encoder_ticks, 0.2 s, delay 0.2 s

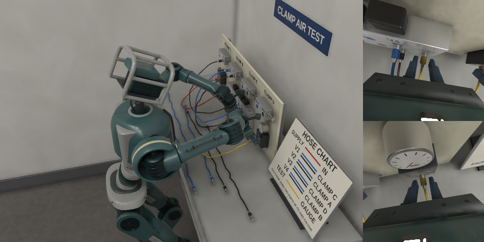R joints 102 -3 -116 74 -104 61 -95, 576 64 96, 52 0 -85, 0 -100 0, 28. L joints 93 51 -100 101 -116 63 -123, 575 244 107, 51 -1 -86, -1 -100 0, 28. Torso joints 367. Base. Camera -59 -1251 1228, 16 80 -58, 97 -23 -4
3210,2012,722,2888,868,2744,968,28,3103,2628,908,3193,733,2762,651,28,367,0,0,2048

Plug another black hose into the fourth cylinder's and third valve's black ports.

3223,2017,731,2899,876,2754,966,28,3114,2633,915,3200,744,2776,647,28,367,0,0,2048
